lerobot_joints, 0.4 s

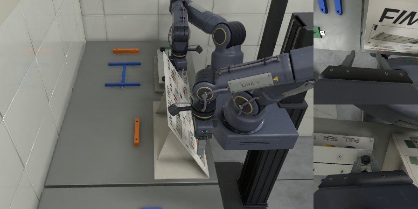R joints 54 71 84 142 -84 92 -103, 272 -171 932, 0 0 -100, -16 99 0, 26. L joints -48 -22 -55 132 -42 66 14, 252 327 1044, 0 0 -100, 0 -100 0, 65. Torso joints 580. Base. Camera 405 976 1759, -2 -76 -65, -100 3 0
{"right_j1.pos": 53.9, "right_j2.pos": 70.7, "right_j3.pos": 84.2, "right_j4.pos": 141.8, "right_j5.pos": -83.6, "right_j6.pos": 91.5, "right_j7.pos": -103.3, "right_grip.pos": 24, "left_j1.pos": -47.8, "left_j2.pos": -22.1, "left_j3.pos": -54.7, "left_j4.pos": 131.8, "left_j5.pos": -42.0, "left_j6.pos": 66.3, "left_j7.pos": 14.2, "left_grip.pos": 59, "t1.pos": 580.1, "forward.pos": 0.0, "left.pos": 0.0, "turn_left.pos": 0.0}

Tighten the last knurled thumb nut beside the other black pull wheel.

{"right_j1.pos": 53.7, "right_j2.pos": 69.1, "right_j3.pos": 83.2, "right_j4.pos": 141.7, "right_j5.pos": -83.3, "right_j6.pos": 89.6, "right_j7.pos": -62.5, "right_grip.pos": 0, "left_j1.pos": -47.8, "left_j2.pos": -22.1, "left_j3.pos": -54.8, "left_j4.pos": 131.9, "left_j5.pos": -42.0, "left_j6.pos": 66.2, "left_j7.pos": 14.2, "left_grip.pos": 59, "t1.pos": 580.3, "forward.pos": 0.0, "left.pos": -0.1, "turn_left.pos": 0.0}
